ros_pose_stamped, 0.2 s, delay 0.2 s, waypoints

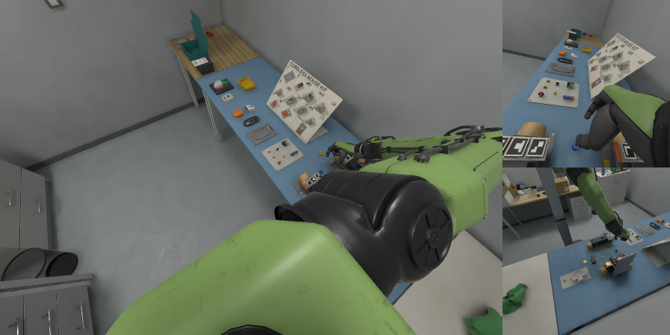R 251 -582 153, 4 28 -96, 94 -33 -6, 20, tips 15 22 124, 15 71 125, 7 43 74, -10 40 66. Base. Camera 105 -36 839, 40 -26 -88, -54 -84 0
pose: {position: {x: 0.2510, y: -0.5822, z: 0.1531}, orientation: {x: -0.808, y: -0.570, z: -0.098, w: 0.106}}
gripper: {position: 0.0202}
thumb: {thumb_x: 0.0150, thumb_y: 0.0221, thumb_z: 0.1241}
index: {index_x: 0.0149, index_y: 0.0712, index_z: 0.1253}
middle: {middle_x: 0.0067, middle_y: 0.0434, middle_z: 0.0742}
ring: {ring_x: -0.0101, ring_y: 0.0404, ring_z: 0.0657}
base: {forward: 0.0000, left: 0.0000, turn_left: 0.000}

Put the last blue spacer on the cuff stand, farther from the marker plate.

pose: {position: {x: 0.2492, y: -0.5907, z: 0.1378}, orientation: {x: -0.853, y: -0.503, z: -0.106, w: 0.088}}
gripper: {position: 0.0203}
thumb: {thumb_x: 0.0151, thumb_y: 0.0219, thumb_z: 0.1241}
index: {index_x: 0.0149, index_y: 0.0710, index_z: 0.1253}
middle: {middle_x: 0.0067, middle_y: 0.0435, middle_z: 0.0744}
ring: {ring_x: -0.0101, ring_y: 0.0406, ring_z: 0.0653}
base: {forward: 0.0000, left: 0.0000, turn_left: 0.001}
